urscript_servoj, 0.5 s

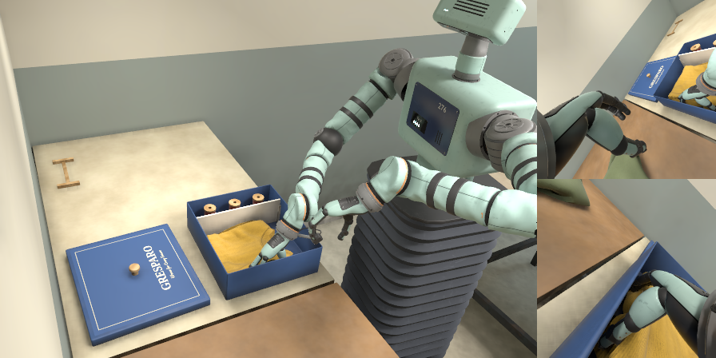R joints 47 5 -57 63 29 -63 75, 512 64 19, 0 10 -100, 98 21 2, 81, tips 13 -10 103, 18 89 104, 3 90 105. L joints 68 80 -71 131 62 -67 90, 452 217 272, 14 -3 -99, -97 20 -14, 49, tips 12 -9 105, 18 -70 105, 3 -70 105. Torso joints 339. Base. Camera 876 903 923, -31 -78 -55, -95 31 8
servoj([0.8129, 0.0919, -1.0001, 1.0916, 0.5076, -1.1027, 1.3086]) # right
rq_move(0) # right
set_thumb([0.013, -0.010, 0.103]) # right
set_index([0.018, 0.089, 0.104]) # right
set_middle([0.003, 0.090, 0.105]) # right
servoj([1.1845, 1.4028, -1.2399, 2.2902, 1.0833, -1.1772, 1.5720]) # left
rq_move(100) # left
set_thumb([0.012, -0.009, 0.105]) # left
set_index([0.018, -0.070, 0.105]) # left
set_middle([0.003, -0.070, 0.105]) # left
set_torso([0.339])
set_base([0.000, 0.000, 0.0000])

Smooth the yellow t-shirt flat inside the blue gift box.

servoj([0.8239, 0.1150, -1.0213, 1.1073, 0.5297, -1.1106, 1.2436]) # right
set_thumb([0.012, -0.011, 0.103]) # right
set_index([0.018, 0.090, 0.104]) # right
rq_move(99) # left
set_thumb([0.013, -0.008, 0.105]) # left
